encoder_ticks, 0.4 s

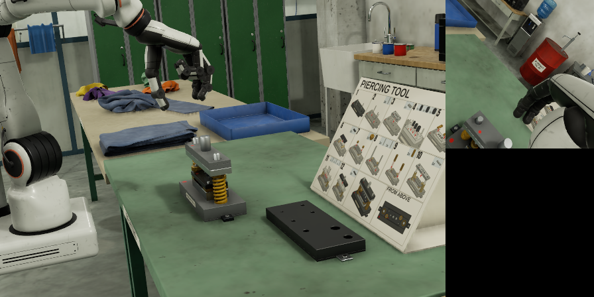R joints 49 -20 111 15 85 -97, 419 -184 265, 9 1 -100, 95 28 9, 72, tips 21 19 176, 34 113 178, 9 113 178, -14 58 92, -31 55 85. Torso joints 397. Base. Camera 129 -1501 469, 27 93 -24, 95 -30 -9
2603,1817,3317,2215,3019,941,72,21,19,176,34,113,178,9,113,178,-14,58,92,-31,55,85,397,0,0,2048

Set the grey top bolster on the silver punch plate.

2607,1810,3317,2204,3038,938,72,21,20,176,34,113,178,9,113,178,-14,57,94,-30,56,84,397,0,0,2048
